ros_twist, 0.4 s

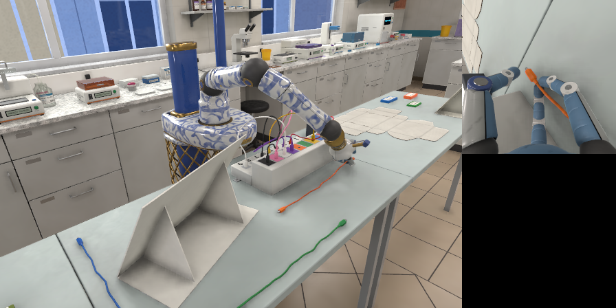R 583 269 32, -2 69 -72, 2 -72 -70, 24, tips 0 -44 147, 7 4 147, -7 4 146. Base. Camera 1106 -790 593, -70 58 -42, 66 75 -4

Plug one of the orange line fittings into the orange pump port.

twist: {linear: {x: -0.001, y: 0.000, z: 0.001}, angular: {x: 0.04, y: -0.01, z: 0.00}}
gripper: {position: 0.023}
thumb: {thumb_x: 0.000, thumb_y: 0.000, thumb_z: 0.000}
index: {index_x: 0.000, index_y: 0.000, index_z: 0.000}
middle: {middle_x: 0.000, middle_y: 0.000, middle_z: 0.000}
cmd_vel: {linear: {x: 0.000, y: 0.000}, angular: {z: 0.000}}
